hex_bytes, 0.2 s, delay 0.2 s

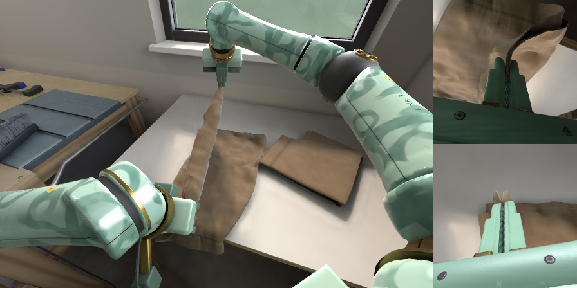R 17 247 590, 1 88 47, 100 0 -2, 3. L -79 356 174, 10 91 40, -99 4 17, 3. Base. Head -25 42. Camera 473, 0 67 74, 100 0 0

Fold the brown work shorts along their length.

800800800800800800FC6800800800800800800FFF805804800800800
